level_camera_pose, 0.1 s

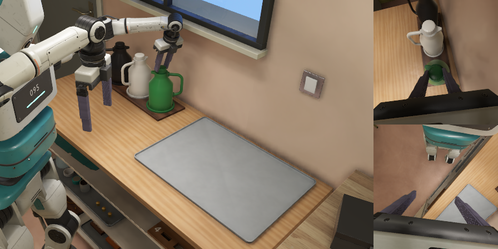R -224 673 985, 0 100 0, 25 0 97, 128. L -72 882 1695, -22 94 25, 75 0 66, 44. Base. Camera 1107, 3 58 82, 100 -5 0
R444668496500600500525500597128 L482721674478594525575500566044 B500500500

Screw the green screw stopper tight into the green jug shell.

L482721674489594531594500534035
